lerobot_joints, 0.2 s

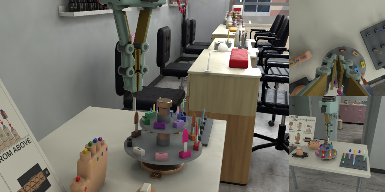R joints 8 31 109 -1 40 25, 734 -103 1040, 0 -1 -100, -54 -84 1, 2. Torso joints 146. Camera 515 586 1215, 26 -93 -28, -96 -27 2
{"j1.pos": 8.1, "j2.pos": 31.0, "j3.pos": 108.7, "j4.pos": -0.8, "j5.pos": 40.3, "j6.pos": 25.4, "grip.pos": 1, "t1.pos": 146.1}

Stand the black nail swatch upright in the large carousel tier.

{"j1.pos": 6.8, "j2.pos": 32.1, "j3.pos": 109.8, "j4.pos": -0.2, "j5.pos": 38.0, "j6.pos": 45.5, "grip.pos": 0, "t1.pos": 146.0}
